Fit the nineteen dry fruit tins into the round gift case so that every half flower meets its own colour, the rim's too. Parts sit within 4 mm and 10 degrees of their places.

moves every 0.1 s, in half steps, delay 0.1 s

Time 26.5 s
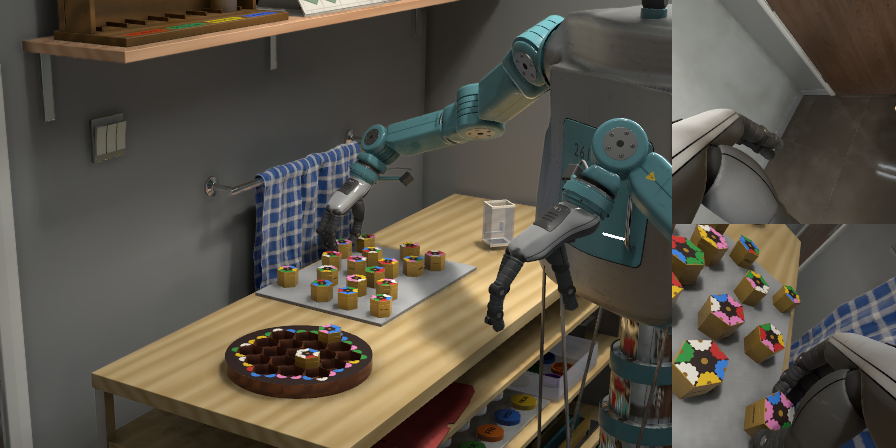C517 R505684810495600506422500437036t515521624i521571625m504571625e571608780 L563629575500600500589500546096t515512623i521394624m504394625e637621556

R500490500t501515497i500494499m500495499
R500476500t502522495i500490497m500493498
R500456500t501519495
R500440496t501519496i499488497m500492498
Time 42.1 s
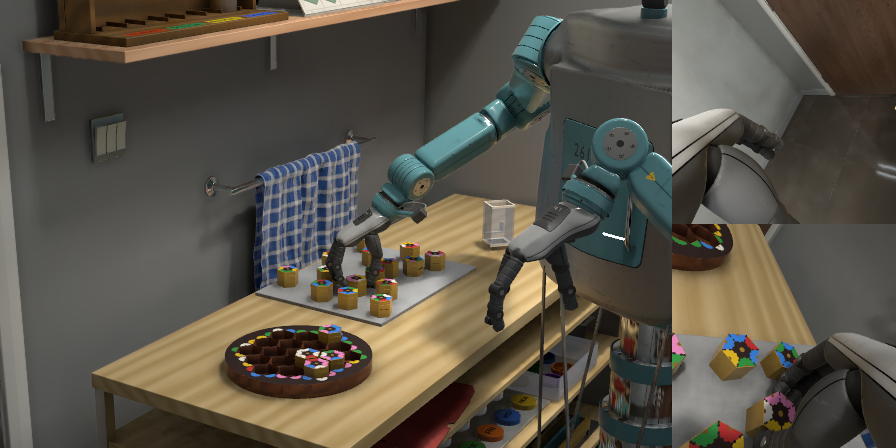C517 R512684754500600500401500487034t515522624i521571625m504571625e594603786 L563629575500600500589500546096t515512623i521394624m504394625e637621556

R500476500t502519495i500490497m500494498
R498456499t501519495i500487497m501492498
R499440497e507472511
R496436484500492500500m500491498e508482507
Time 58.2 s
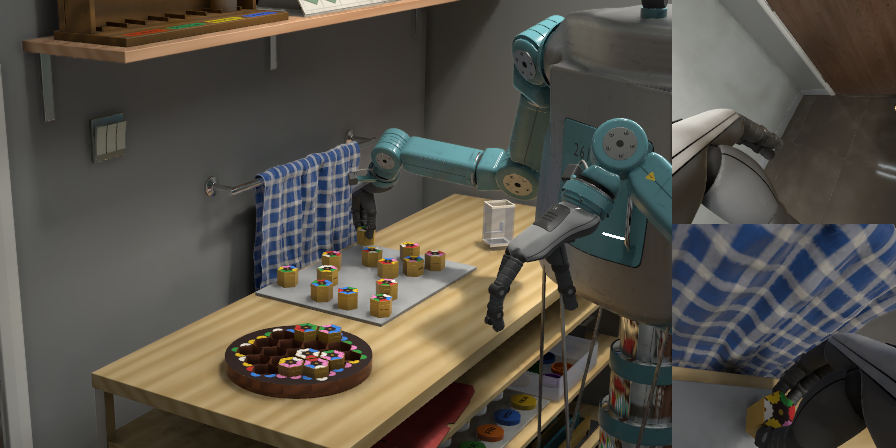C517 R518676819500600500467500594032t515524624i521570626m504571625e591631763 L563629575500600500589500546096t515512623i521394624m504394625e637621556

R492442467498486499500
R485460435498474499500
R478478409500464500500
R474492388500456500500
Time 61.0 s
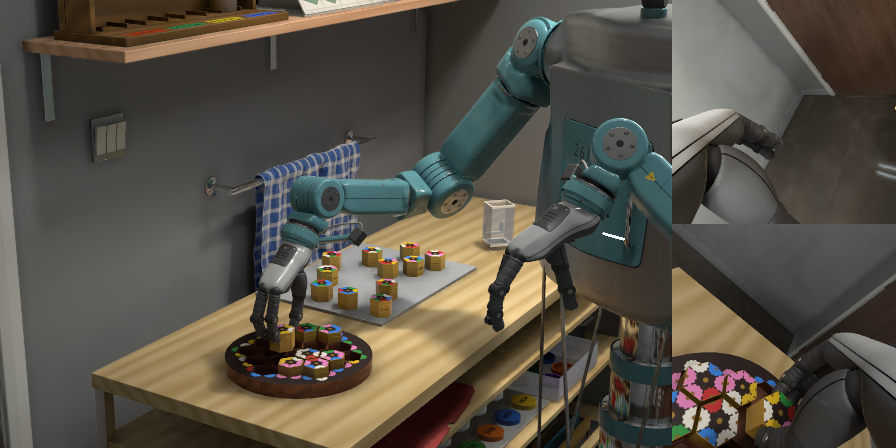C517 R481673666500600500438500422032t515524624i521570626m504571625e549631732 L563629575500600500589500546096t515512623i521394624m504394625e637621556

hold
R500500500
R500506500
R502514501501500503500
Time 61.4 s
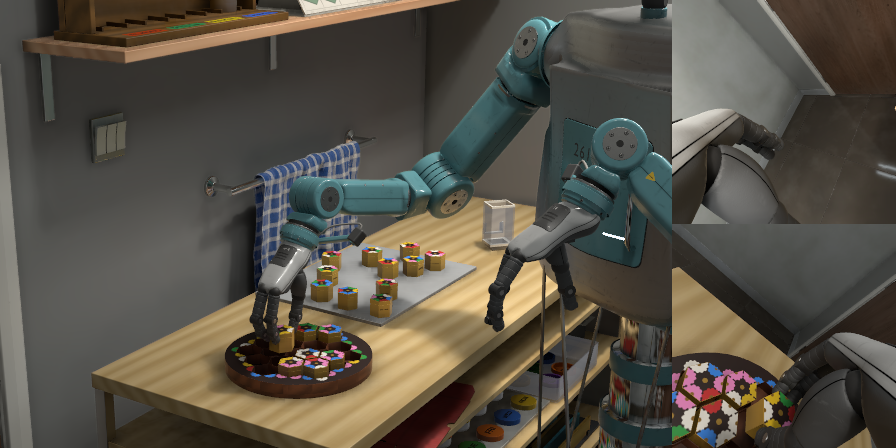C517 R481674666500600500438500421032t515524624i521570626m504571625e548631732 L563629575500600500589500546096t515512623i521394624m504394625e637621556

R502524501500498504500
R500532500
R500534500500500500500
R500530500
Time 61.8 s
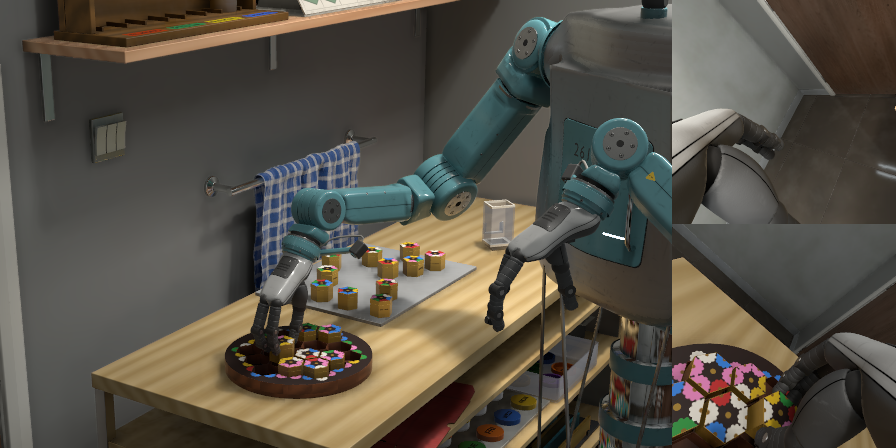C517 R481679666498600500439499421032t515524624i521570626m504571625e550632732 L563629575500600500589500546096t515512623i521394624m504394625e637621556

R500524500t500510498i500493499m500496499
R500516500t500501500i500499500m500499500
Rt500499500i500501500m500501500
R500504500t500499500i500502500m500502500
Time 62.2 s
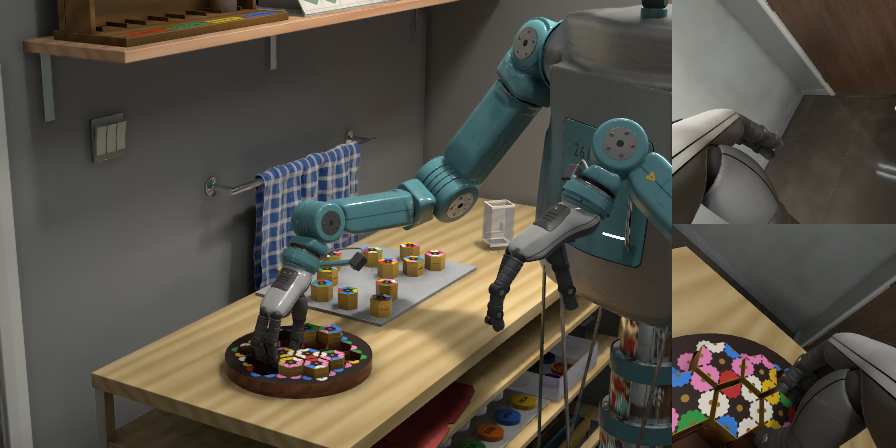C517 R481683666498600500439499421035t515522625i521571626m504571626e550633731 L563629575500600500589500546096t515512623i521394624m504394625e637621556

R500496500t500499500i500502500m500503500
R500480500t500498500i500503500m500503500
R502462508500502500500t500494500i500505500m500505500
R508448521500508500500t500496500m500503500
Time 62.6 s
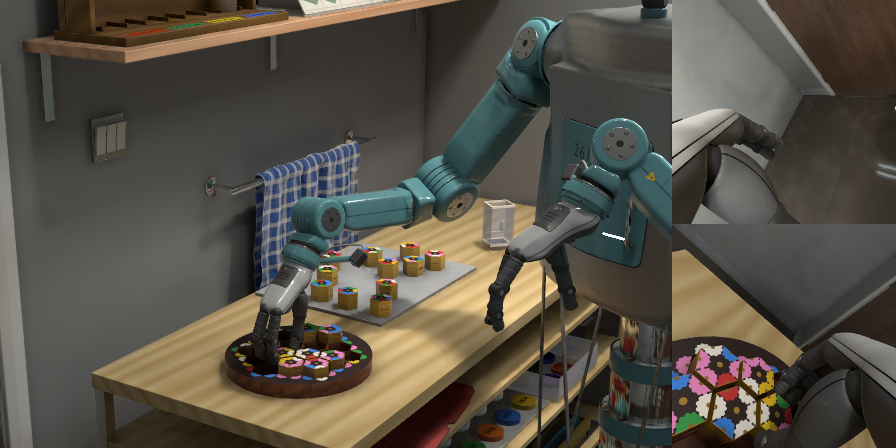C517 R481680666498600500438499421041t515519625i521575626m504575626e550632732 L563629575500600500589500546096t515512623i521394624m504394625e637621556

R517448545500518500500i500502500
R529458571500526500500
R537474593500534500500
R544488606501540498500e576510567
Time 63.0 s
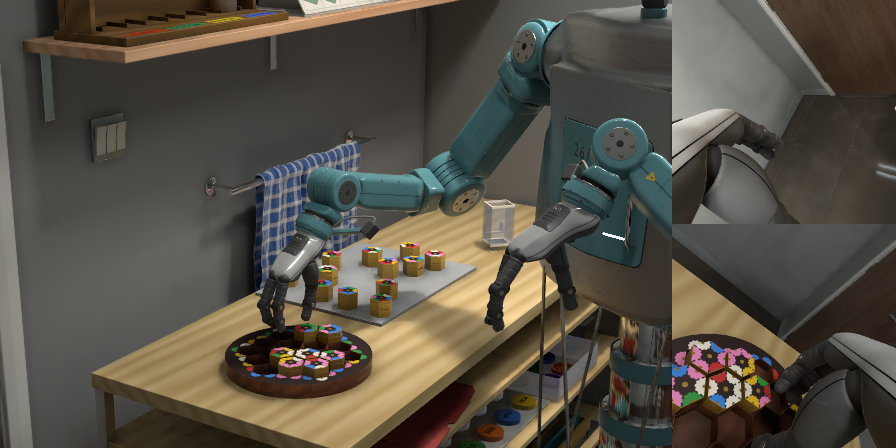C517 R486671680498600500425499434045t515517625i521577626m504577626e558633744 L563629575500600500589500546096t515512623i521394624m504394625e637621556

R548498613499544497500
R549502616501546498500
R548502618501544498500
R546502617500544500500
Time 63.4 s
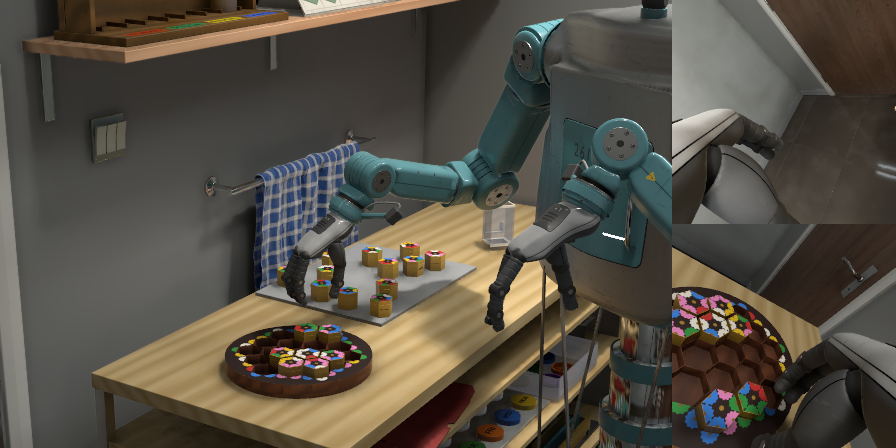C517 R497670705499600500408499461045t515517625i521577626m504577626e577633757 L563629575500600500589500546096t515512623i521394624m504394625e637621556

R546502617500544500500
R549502616501546498500
R549502616501546498500
R548502618501544498500
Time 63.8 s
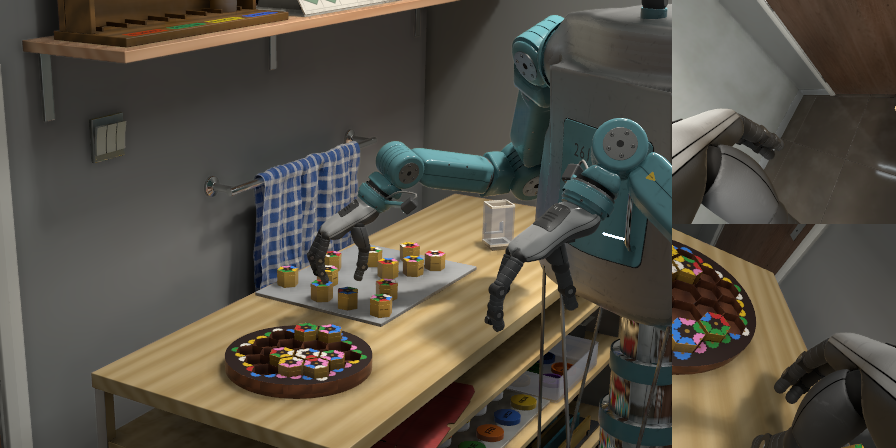C517 R507670729499600500400499493045t515517625i521577626m504577626e597630763 L563629575500600500589500546096t515512623i521394624m504394625e637621556

R548502618501544498500
R547502615501544498500
R547502615500546500500
R548502618502546501500
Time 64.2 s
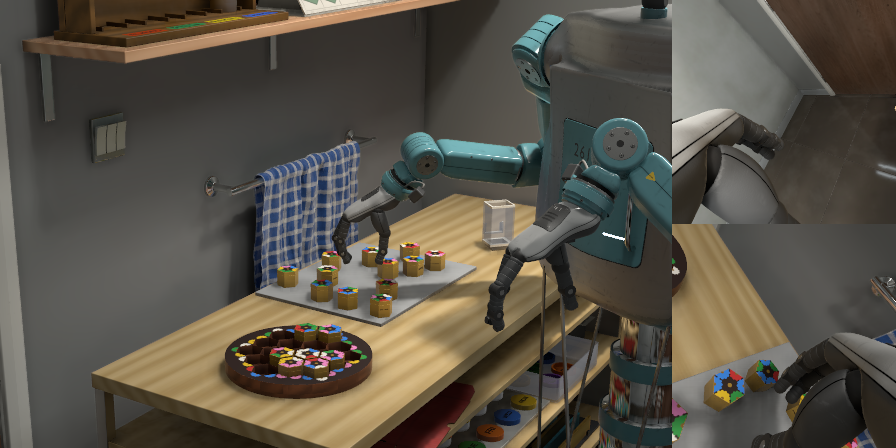C517 R517670754500600499403500526045t515517625i521577626m504577626e612627762 L563629575500600500589500546096t515512623i521394624m504394625e637621556

R547506612503542499500
R542512600501538498500
R533520581500532500500
R522528556500522500500
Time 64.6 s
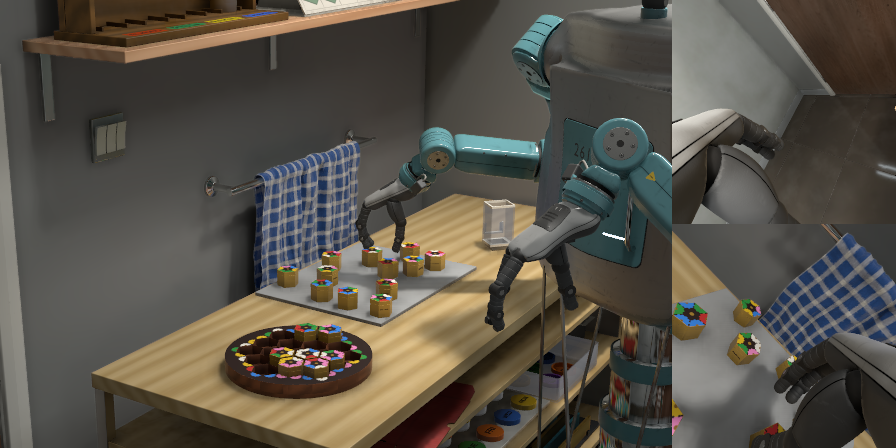C517 R526673775500600500414500552045t515517625i521577626m504577626e620625760 L563629575500600500589500546096t515512623i521394624m504394625e637621556

R514526532501512498500
R504514512
hold
hold
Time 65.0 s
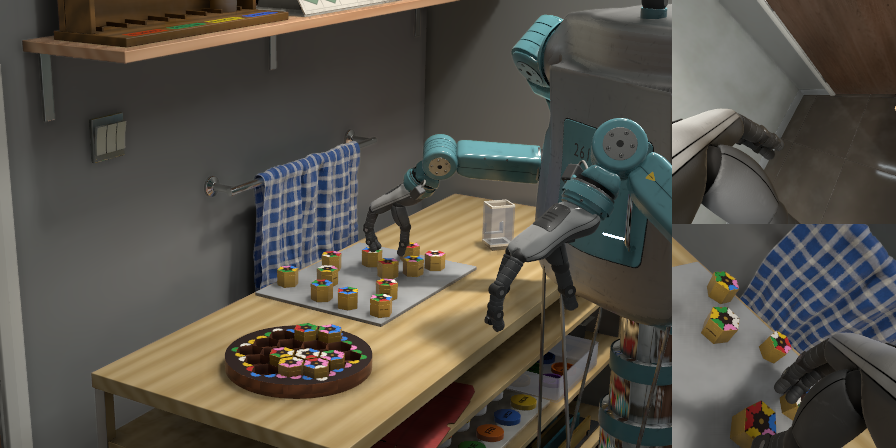C517 R528676780500600500417500556045t515517625i521577626m504577626e620626758 L563629575500600500589500546096t515512623i521394624m504394625e637621556

hold
R500512500
R500526500t501502500i500498500m500499500
R498532499m500498500
R500530500t500504500i500496500m500496500e499502497
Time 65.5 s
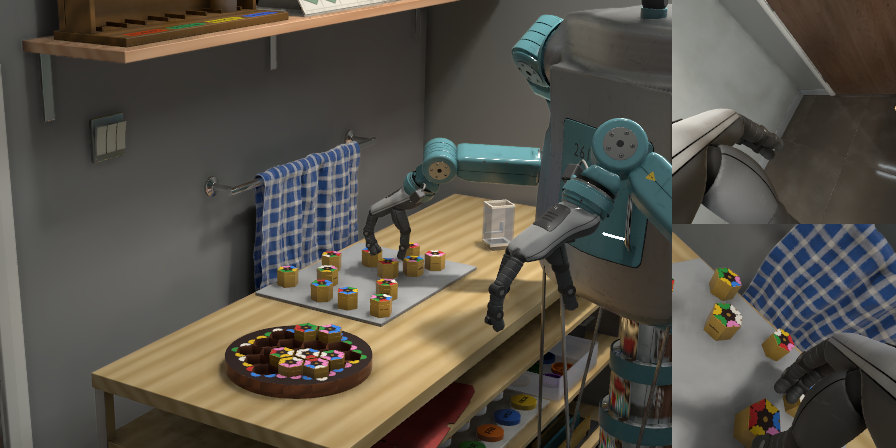C517 R528679780501600500417501556044t515518625i521576626m504576626e620627757 L563629575500600500589500546096t515512623i521394624m504394625e637621556

R500522500t500506500i500493500m500494500e501498503
R500514500i500493500m500494500e502498501
Rt500505500i500493500m500494500e501502498
Rt500504499i500496499m500499499
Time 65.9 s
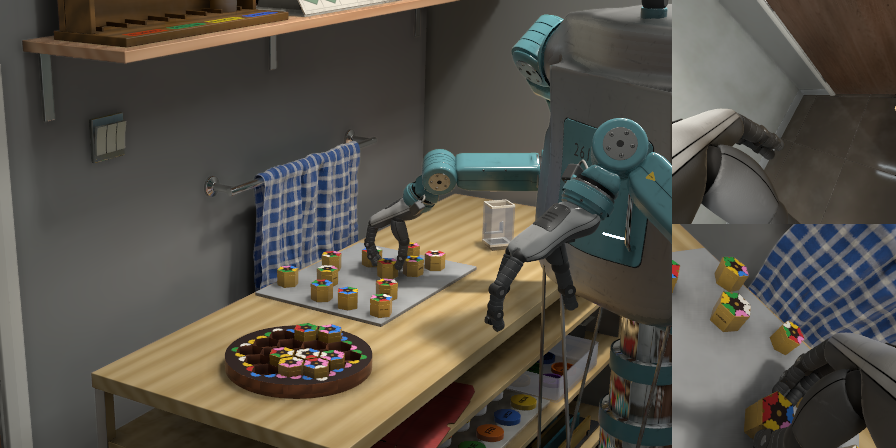C517 R528683780500600500417500556035t515521625i521571626m504571626e620627757 L563629575500600500589500546096t515512623i521394624m504394625e637621556

R501504498500502500500t501512498i500492498m501497499
R503502499t502520495i500488496m501495498
R500492500t502522494i500486496m500494498
R500478500t502522494m500493498
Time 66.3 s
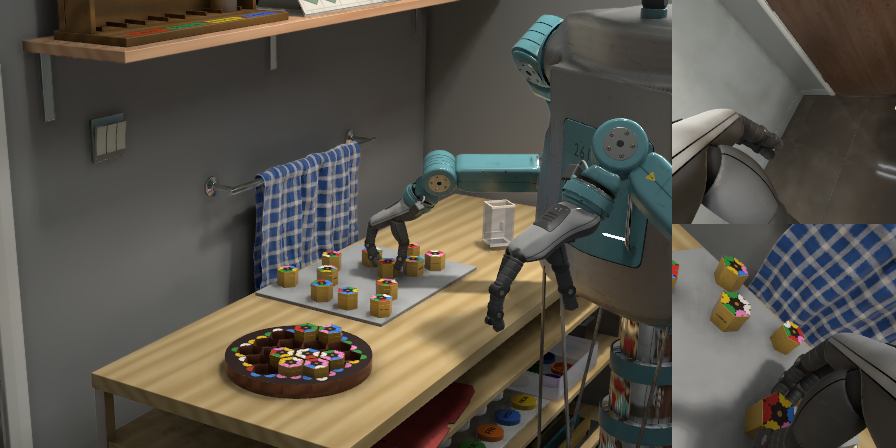C517 R528683779500600500418500557032t515522625i521569626m504570625e620627757 L563629575500600500589500546096t515512623i521394624m504394625e637621556

R500456500i499485496
R499440497
R493436484500496500500e501484522
R487442467500494500500e493490519
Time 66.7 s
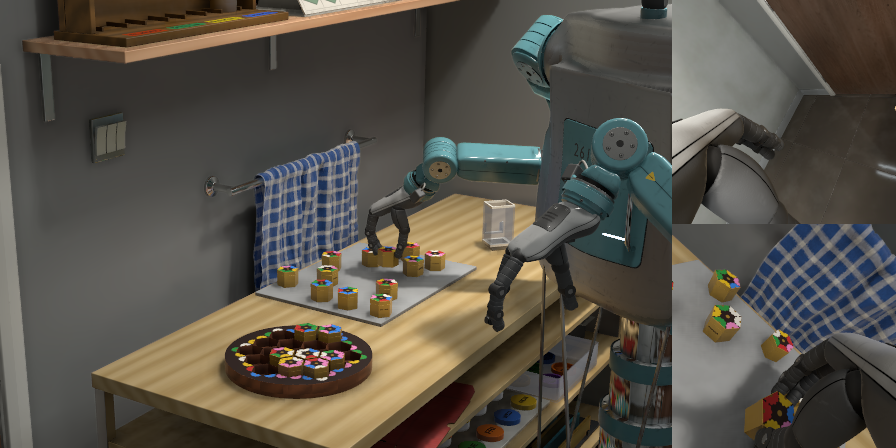C517 R528674779500600500418500557032t515523624i521569626m504570625e621624760 L563629575500600500589500546096t515512623i521394624m504394625e637621556

R477460437500492500500e481506505
R468478410500488500500
R460490389500484500500
R457498378500484500500
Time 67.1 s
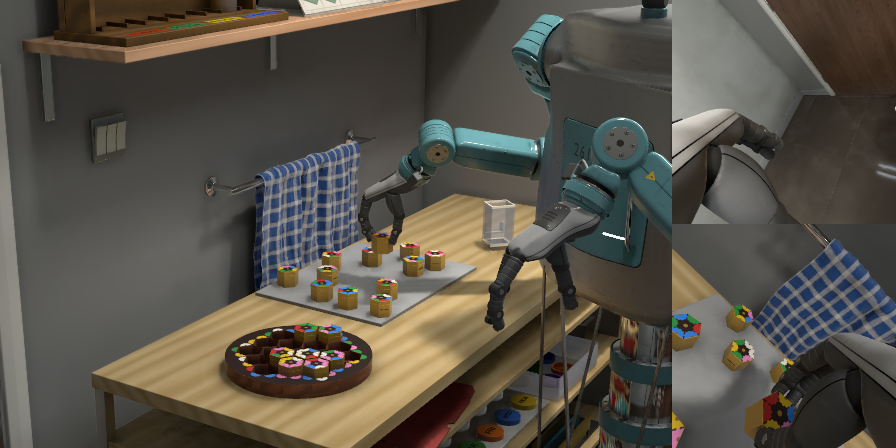C517 R522666764500600501414500550032t515523624i521569626m504570625e614628759 L563629575500600500589500546096t515512623i521394624m504394625e637621556

R454500374500484500500
R454500372498482499500
R454500372498482499500
R455500373499482502500
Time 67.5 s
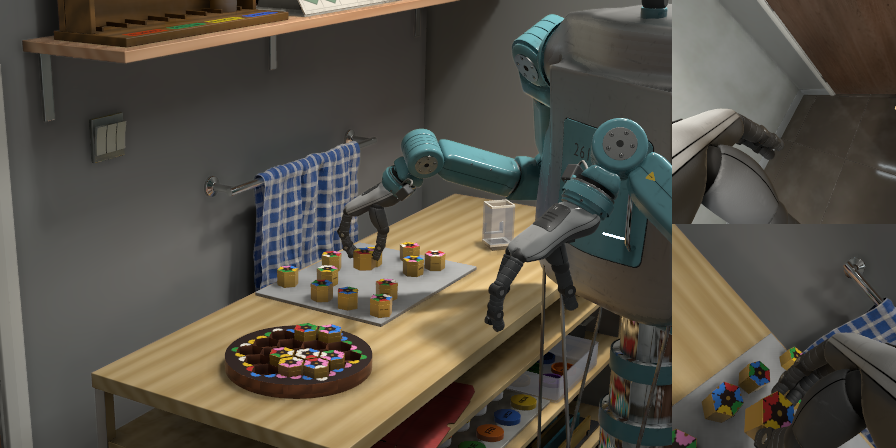C517 R512666737500600500408500539032t515523624i521569626m504570625e599637751 L563629575500600500589500546096t515512623i521394624m504394625e637621556

R455498373499482502500
R455498373498482499500e420524442
R454500372498482499500
R454502374500482500500
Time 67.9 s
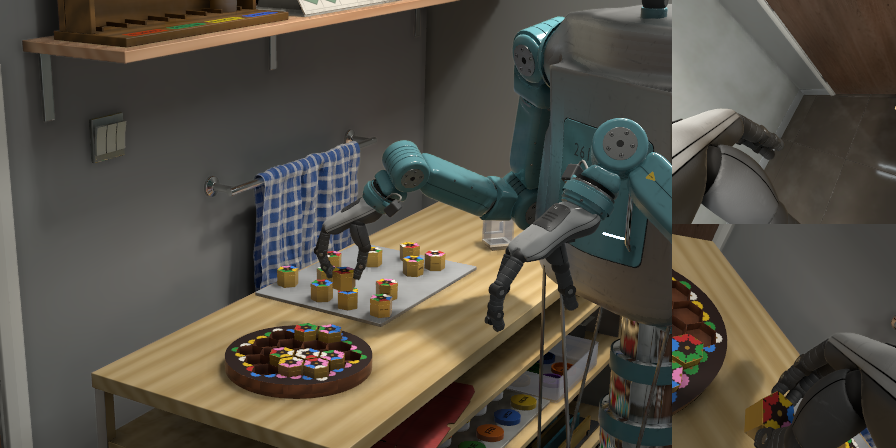C517 R504666713500600500404500528032t515523624i521569626m504570625e587641742 L563629575500600500589500546096t515512623i521394624m504394625e637621556

R460508385499484502500
R465518399497486501500
R473532425497490501500e468498464
R482536452500494500500e471494494
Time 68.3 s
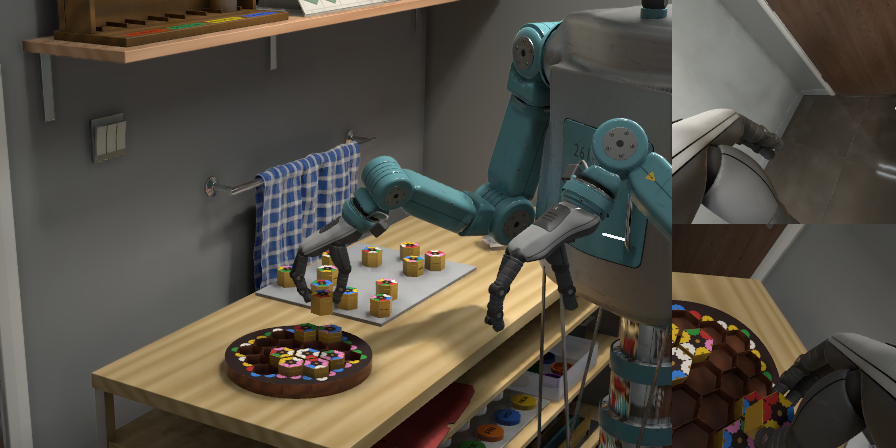C517 R494669687500600500401500516032t515523624i521569626m504570625e573643726 L563629575500600500589500546096t515512623i521394624m504394625e637621556

R492524479t503521495e482494510
R499508495497498501500
hold
R502500501
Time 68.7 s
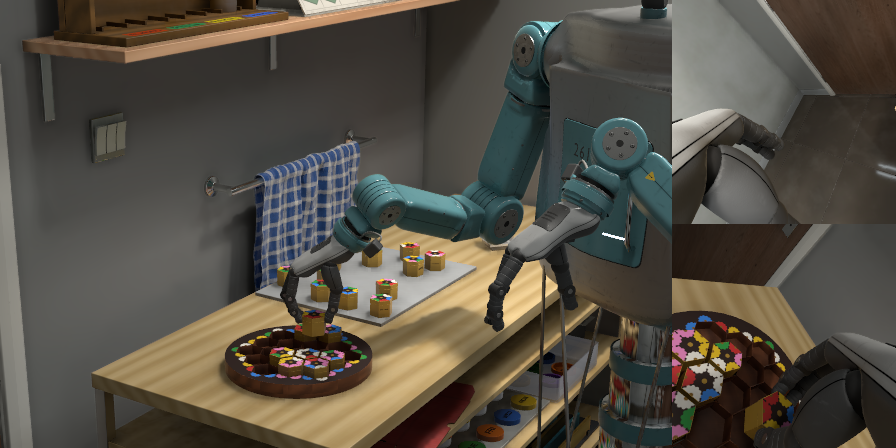C517 R493673682500600500401500514032t515523625i521569626m504570625e570642727 L563629575500600500589500546096t515512623i521394624m504394625e637621556

hold
R500506500
R500516500503500499500
R499524502505500499500
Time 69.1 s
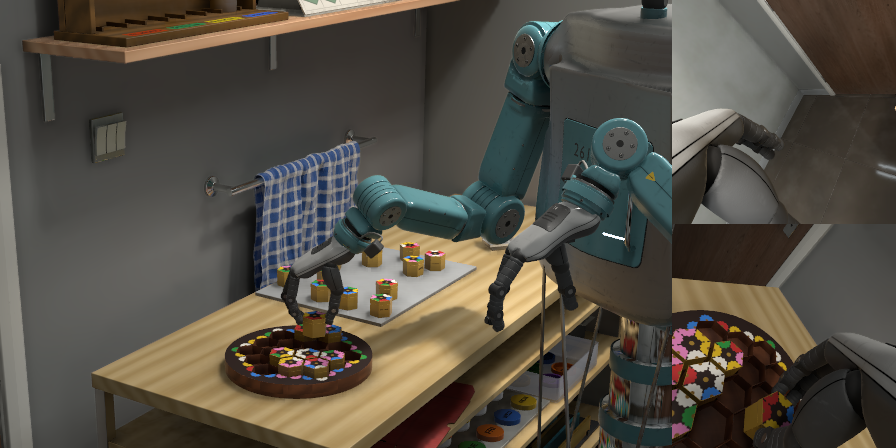C517 R493674682500600500401500514032t516523625i521569626m504570625e570642727 L563629575500600500589500546096t515512623i521394624m504394625e637621556

R499530502
R500532500
R500532500
R500524500t501511498i500493498m500497499
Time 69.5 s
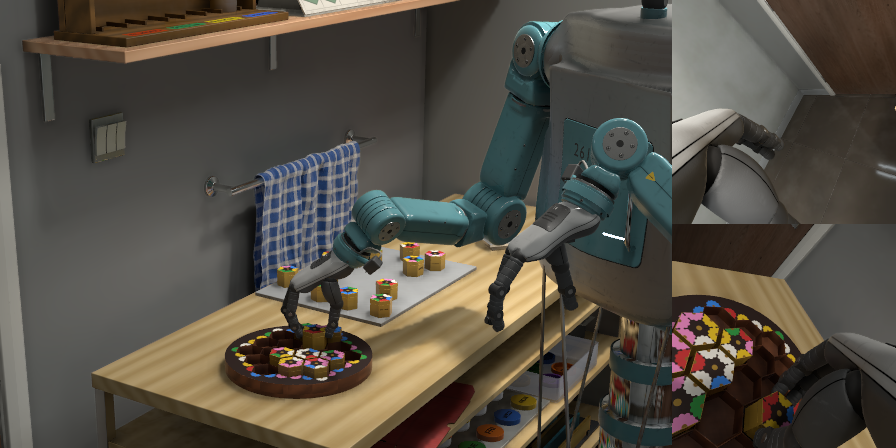C517 R493682682500600502401500514032t516523625i521569626m504570625e571642726 L563629575500600500589500546096t515512623i521394624m504394625e637621556

R500516500t499500500i500499500m500499500
R500508500t500499500i500501500m500501500
Rt500499500i500502500m500502500
R502496501t500499500i500502500m500503500
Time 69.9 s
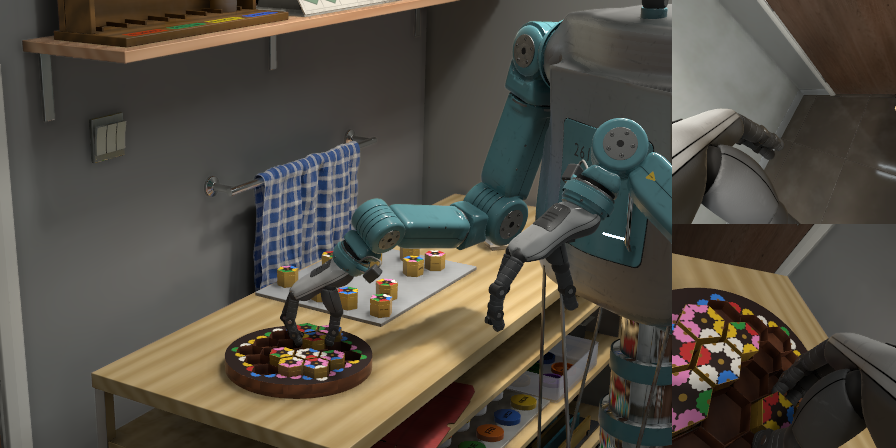C517 R493683682500600502401500514036t515520625i521571626m504571625e572643726 L563629575500600500589500546096t515512623i521394624m504394625e637621556

R502482501t500498500i500503500m500503500
R502464508500504500500t500495500i500506500m500505500
R504448524499512502500t500496500i500505500
R510448548497522501500t500498500i500503500
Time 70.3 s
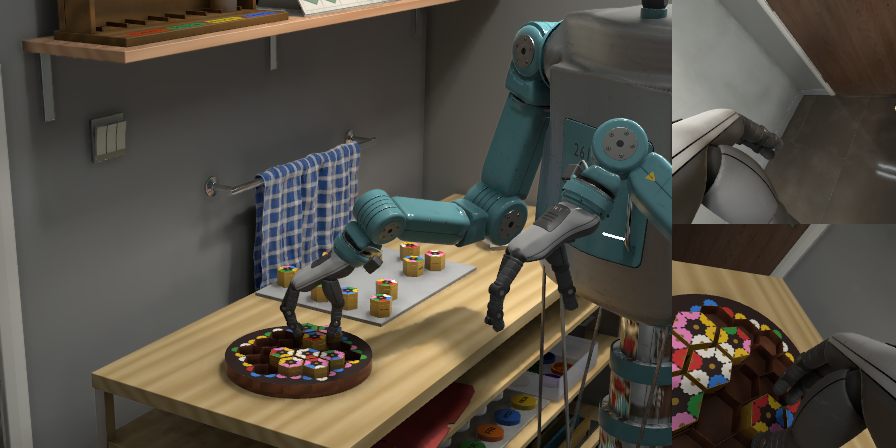C517 R493677685500600502402500518044t515517625i521576626m504576626e572643727 L563629575500600500589500546096t515512623i521394624m504394625e637621556

R520458575496536500500
R525472597495548501500
R529488614495556504500e545502530
R532498625496560502500
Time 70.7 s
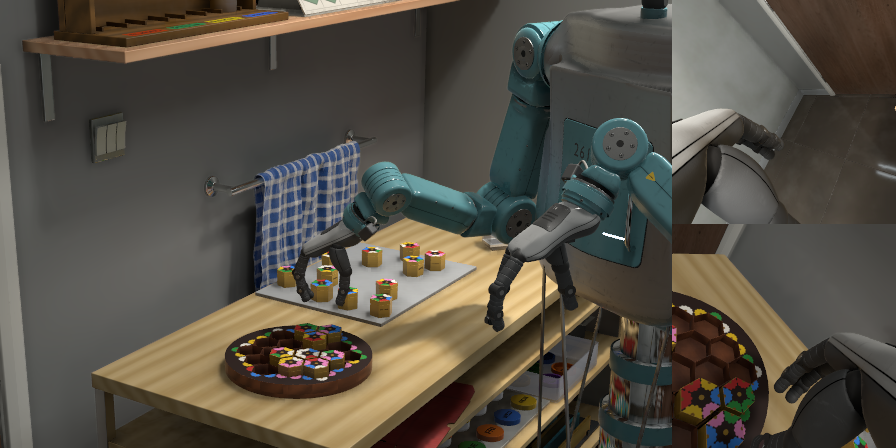C517 R497670701499600498410500543046t515517625i521577626m504577626e577643730 L563629575500600500589500546096t515512623i521394624m504394625e637621556

R533500627496562502500
R531506619495558504500
R528514608497552505500e535496523
R524522587498544503500e524492531
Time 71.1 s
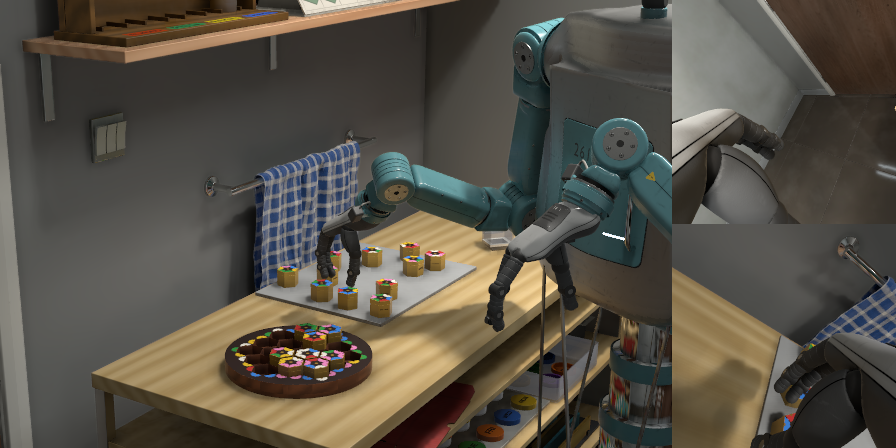C517 R505671729494600495440500580046t515517625i521577626m504577626e589643737 L563629575500600500589500546096t515512623i521394624m504394625e637621556

R517528561499530502500e515492525
R510526534502516501500e512496512
R503512514502506501500
hold
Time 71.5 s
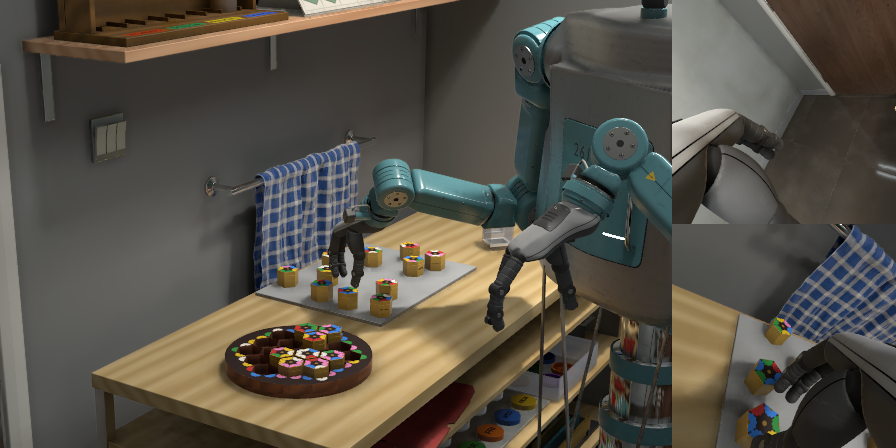C517 R507676738492600496452500588046t515517625i521577626m504577626e591642740 L563629575500600500589500546096t515512623i521394624m504394625e637621556

hold
hold
R498514499
R500526500t500502500i500498500m500498500
R500532500t500506499i500496499
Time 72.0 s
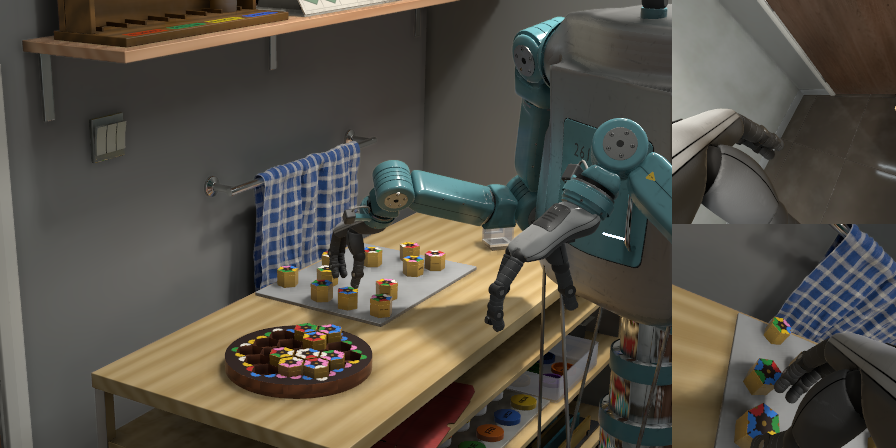C517 R507677738492600496452500588046t515517625i521577626m504577626e592642740 L563629575500600500589500546096t515512623i521394624m504394625e637621556

R500532500t500504500i500497500m500497500
R500524500t500505500i500494500m500495500
R500514500t500504500m500495500
R500506500t500504500i500494500m500495500
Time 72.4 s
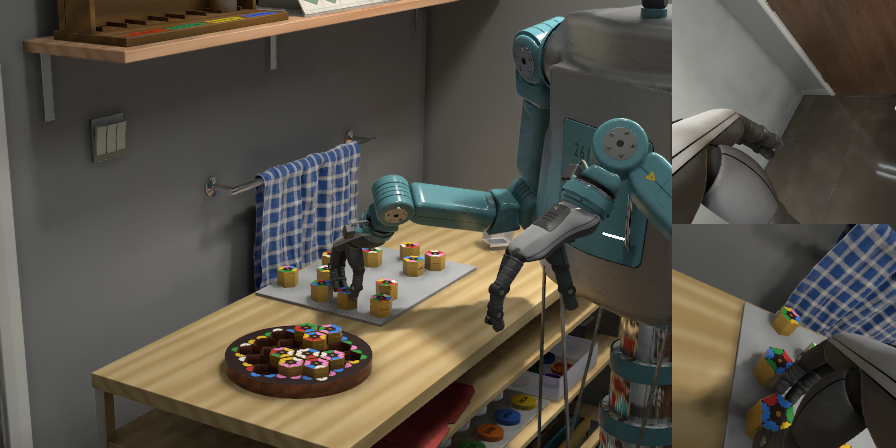C517 R507683738492600496452500588037t515521625i521573626m504574626e593642739 L563629575500600500589500546096t515512623i521394624m504394625e637621556

Rt500501500i500498500m500499500
Rt500509498i500494498m500498499
R500500500t501516496i499490497m500496498
R500492500t502521494i499487496m500494497
